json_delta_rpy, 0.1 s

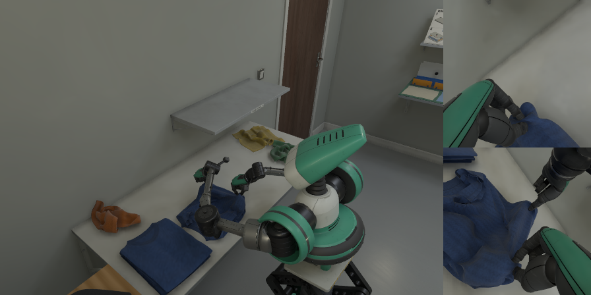R 470 -60 122, 3 -16 -99, 97 23 -1, 0, tips 8 43 122, 17 55 124, 6 45 63, -10 43 56, -22 42 51. L 660 -11 120, 3 -14 -99, -99 13 -5, 0, tips 16 -34 125, 17 -50 125, 7 -45 63, -10 -43 56, -22 -41 51. Base. Camera -317 886 1170, 59 -61 -53, -73 -68 -2

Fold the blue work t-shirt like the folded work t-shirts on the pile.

{"right": {"position": {"x": -0.7, "y": 5.8, "z": 9.0}, "rotation": {"roll": -0.5, "pitch": -0.3, "yaw": 0.2}}, "left": {"position": {"x": -1.3, "y": 6.2, "z": 8.8}, "rotation": {"roll": -0.8, "pitch": 0.0, "yaw": 0.3}}}
